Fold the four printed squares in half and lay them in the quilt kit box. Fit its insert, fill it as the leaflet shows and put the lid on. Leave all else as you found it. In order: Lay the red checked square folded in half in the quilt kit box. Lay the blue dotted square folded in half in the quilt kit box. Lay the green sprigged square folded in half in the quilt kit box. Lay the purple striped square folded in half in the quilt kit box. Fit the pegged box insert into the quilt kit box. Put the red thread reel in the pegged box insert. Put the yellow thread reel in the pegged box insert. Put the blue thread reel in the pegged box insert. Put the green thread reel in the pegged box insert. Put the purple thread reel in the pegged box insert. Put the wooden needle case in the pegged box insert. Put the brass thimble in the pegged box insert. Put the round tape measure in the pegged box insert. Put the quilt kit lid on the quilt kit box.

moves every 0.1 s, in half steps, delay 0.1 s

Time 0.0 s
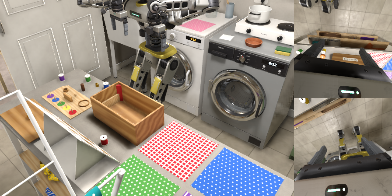C536 R454647621500600500435500576110e398609664 L505648567500600500565500424110e575598584

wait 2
R504502501501500498500
R512504505504502493500
R518508508507504488500e498504500
R525510510510504483500e498504500
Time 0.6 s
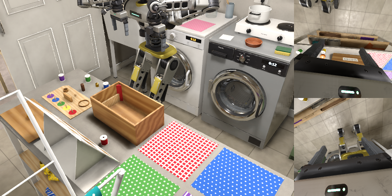C536 R456647622504600502436501577110e398610663 L505648567500600500565500424110e575598584

R534508514513506478500e496510499
R541508516516508473500e496512499
R548506519519510468500e494516500
R553502522522512464500e494518500
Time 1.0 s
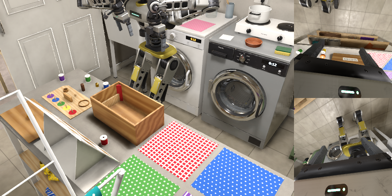C536 R464649625522597512440503580110e398611663 L505648567500600500565500424110e575598584

R559494520525516461500e494520500
R563486519531520459500e495522497
R564478517534522456500e495524497
R565468511540526453500e492528500
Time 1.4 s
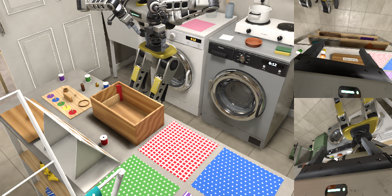C536 R477647629552581527453501588110e397616663 L505648567500600500565500424110e575598584

R562456501543532450500e494526500
R557448488547534449500e494530500
R547442476553538449500e492532502
R537438460560540450500e492536502
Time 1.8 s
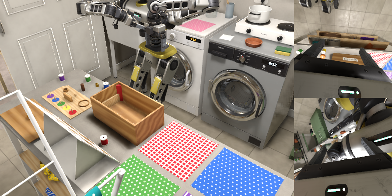C536 R490637629584544532473483595110e395621663 L505648567500600500565500424110e575598584

R526436440564542451500e496536499
R513440420570546449500e498536499
R498446403572548449500e495538503 Le500502500
R483458385574552450500e496538501
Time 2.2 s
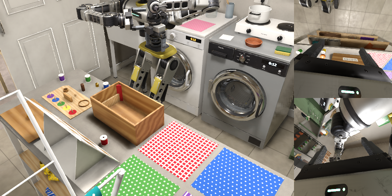C536 R495624614599497510490443581110e394629663 L505648567500600500565500424110e575598584

R472476371577554454500e500542500
R460498368578552458500e503540497
R454522373579550463500e505538497
R451548387581546471500e504532499
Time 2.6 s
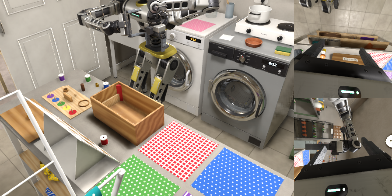C536 R488620585588473461489409539110e394637663 L505648567500600500565500424110e575598584

R453566405579542478500e502516500
R458576422577538485500
R461576442577532493500
R461570460574530500500e502460493
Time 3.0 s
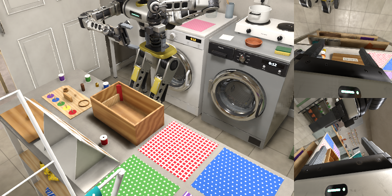C536 R478636565568497427478404484110e395641662 L505648567500600500565500424110e575598584

R462566479569530505500e504458491
R462562497568528508500e508458492
R462558512564528509500e507454494
R464552528563526511500
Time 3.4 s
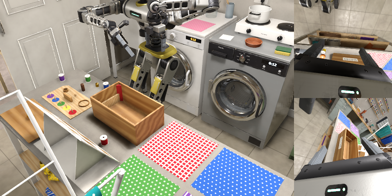C536 R470650562550540423473423442110e396632660 L505648567500600500565500424110e575598584

R462546538561526512500
R463540549559526512500
R458534556554526511500
R453526559552526512500e509456504
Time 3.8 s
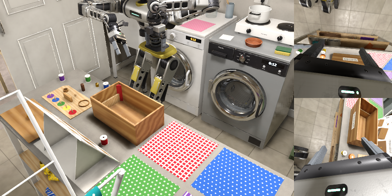C536 R462660571532575442464453420110e398621659 L505648567500600500565500424110e575598584

R447518559550528512500e512450505
R445508559546532511500e512452507
R444500557542532510500e509458510
R443494553538532511500e507464511
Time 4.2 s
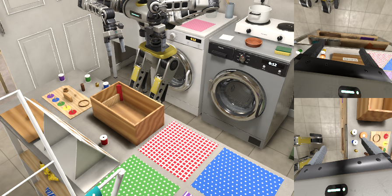C536 R450663585514594468447480417110e400611661 L505648567500600500565500424110e575598584

R449488550533530510500e508466508
R458486546529526507500e507470511
R467484539524524506500e506476509
R473486532520520505500e508480506
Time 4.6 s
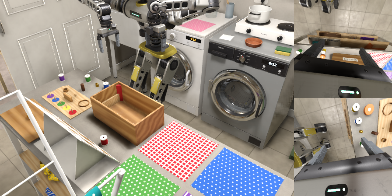C536 R440660595503599490431495428110e401604663 L505648567500600500565500424110e575598584

R479488524516514504500e505484505
R486490518511510503500e503490503
R492494510e503492503
R497498503502502500500
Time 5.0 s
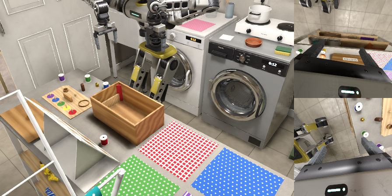C536 R435658600500600500424500435110e402600665 L505648567500600500565500424110e575598584

hold
hold
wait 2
L500502500500500502500
L500502498503502503500
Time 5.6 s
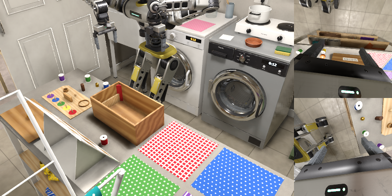C536 R435657600500600500424500435110e403600665 L505648567500600500565500424110e575598584

L499504496503504505500
L499508496504506507500
L499510494507506511500
L497512495507508513500e512538489
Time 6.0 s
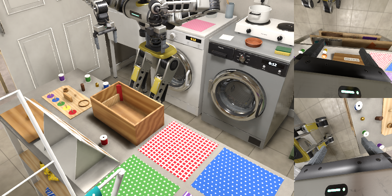C536 R435658600500600500424500435110e403600665 L505649566496600502563504422110e577601583

L492514494508512515500e510548483
L486516495510516514500e508546482
L483518498510518516500e503548481
L477520500509522518500e498556476
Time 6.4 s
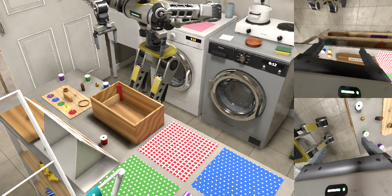C536 R435658600500600500424500435110e403600665 L503652565486598510554516418110e579611580

L469522500509526518500e490558469
L464522503508530516500e481554466
L458520506506532517500e477552465
L453516510504536517500e467546461
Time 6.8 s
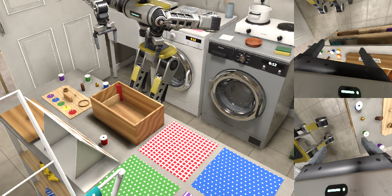C536 R435658600500600500424500435110e403600665 L497657565476595521534528410110e577623574

L447514511500540516500e459538459
L444514514497540513500e450530459
Re500500500 L445510518497542511500e445520460
L445506518492544510500e441510461
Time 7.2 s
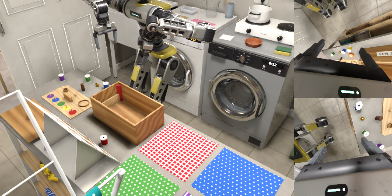C536 R435658600500600500424500435110e403600665 L485660568472591530503532405110e568632565

Re500498502 L445502518487546507500e437496464
Re502498501 L451502519486544503500e438484468
L456498515484542502500e440476476
L460498512484540500500e441468480
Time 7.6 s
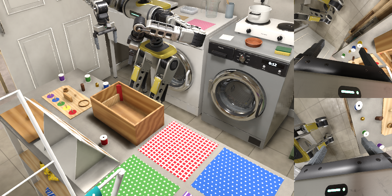C536 R435658600500600500424500435110e403600665 L473661572478592531468524408110e554632557

L465498509481536499500e445464485
L472496503479532497500e452458491
L477494500478530495500e458454496
L481492497480528495500e461456500
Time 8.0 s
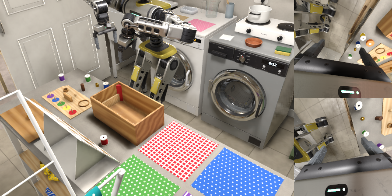C536 R435658600500600500424500435110e403599665 L466661573488597523443512418110e542624553

L484492494480524495500e468454504
L489492490482518494500e473456507
L492492492484516494500e477466506
L494494491486512495500e481472507
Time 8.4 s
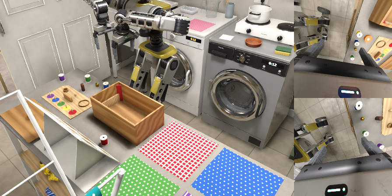C536 R435658600500600500424500435110e403599665 L462659572496599509430504429110e535614554

L496494491488508495500e487478505
L499494494491506496500e491482504
L499498496496504499500
hold
